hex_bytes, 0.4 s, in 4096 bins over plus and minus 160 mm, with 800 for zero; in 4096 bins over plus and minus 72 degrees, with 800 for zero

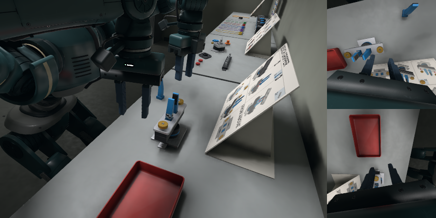R -46 235 360, 0 100 -1, -99 0 17, 38. L 80 243 588, 1 100 -1, 71 0 70, 38. Base. Camera 428, 4 54 84, 100 -7 0

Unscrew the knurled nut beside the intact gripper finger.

805801802800800800A817E97C8B3D7FB80B81EA76800800800
